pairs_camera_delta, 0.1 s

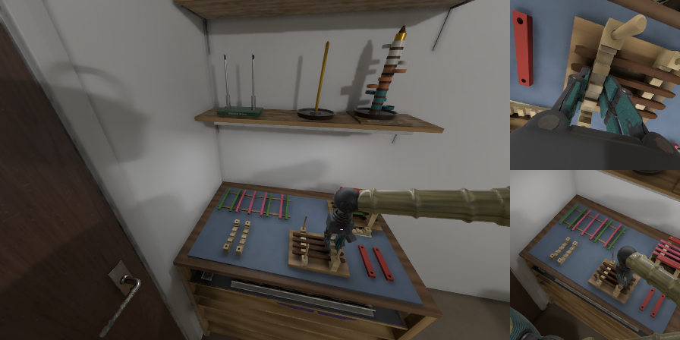R 317 302 698, 0 86 51, -98 -10 18, 29. Base. Camera 694, 0 -86 -51

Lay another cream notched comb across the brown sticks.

position x=+0 y=-4 z=-2 grip=+8 | base forward=+0 left=+0 turn_left=+0.0
